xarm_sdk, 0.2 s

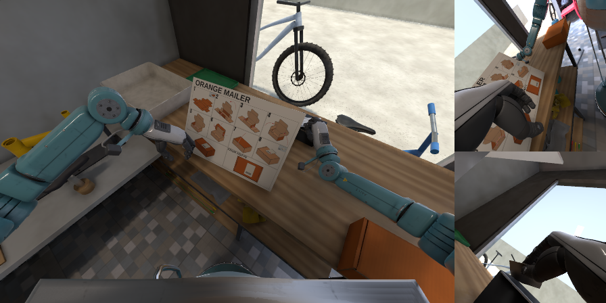R 637 -322 115, 87 3 -49, 49 1 87, 0, tips 15 40 124, 20 50 126, 5 52 124. L 440 149 177, 0 0 -100, -22 97 0, 31, tips 15 -24 125, 21 -70 125, 4 -70 125. Base. Head 0 52. Camera 130 0 596, 62 0 -79, 0 -100 0
right.set_servo_cartesian([637.1, -322.1, 114.8, 119.1, 0.0, 91.7])
right.set_gripper_position(0)
right.move_thumb(15.0, 40.4, 124.0)
right.move_index(20.2, 50.3, 125.6)
right.move_middle(4.7, 52.1, 124.0)
left.set_servo_cartesian([439.6, 148.9, 177.2, -179.9, 0.1, -167.1])
left.set_gripper_position(276)
left.move_thumb(15.2, -23.6, 124.5)
left.move_index(20.7, -69.5, 125.3)
left.move_middle(4.3, -69.9, 125.4)
base.move(0.0, 0.0, 0.0)
head.move(0.1, 52.0)

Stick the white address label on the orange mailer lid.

right.set_servo_cartesian([632.1, -321.0, 140.9, 119.1, 0.0, 91.7])
right.move_thumb(16.0, 48.4, 121.0)
right.move_index(20.2, 42.3, 122.6)
right.move_middle(4.7, 50.1, 123.0)
left.set_servo_cartesian([439.5, 148.9, 177.3, -179.9, 0.2, -167.0])
left.set_gripper_position(277)
left.move_thumb(15.3, -23.9, 124.5)
left.move_index(20.8, -69.2, 125.3)
left.move_middle(3.6, -69.8, 125.4)
base.move(0.0, -0.1, 0.0)
